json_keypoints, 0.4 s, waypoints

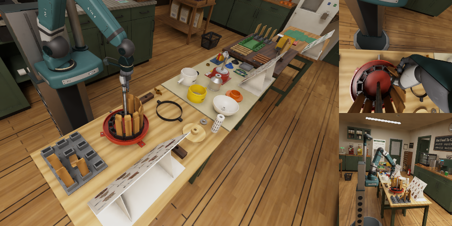R 425 120 992, 43 -42 -80, -58 55 -60, 0, tips 17 49 120, 23 63 91, 5 64 94. Base. Camera 989 -294 1585, -38 59 -71, 75 65 13
{"arm": {"points": [373.0, 170.0, 1087.8, 430.6, 114.4, 997.9, 419.0, 125.4, 985.9], "thumb": [17.4, 49.0, 120.0], "index": [22.6, 62.9, 91.1], "middle": [4.7, 63.7, 93.6]}, "base": [0.0, 0.0, 0.000]}

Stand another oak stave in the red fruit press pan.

{"arm": {"points": [374.4, 170.8, 1089.3, 429.9, 112.9, 999.5, 418.5, 124.6, 987.2], "thumb": [18.4, 54.4, 117.5], "middle": [4.7, 63.5, 93.6]}}
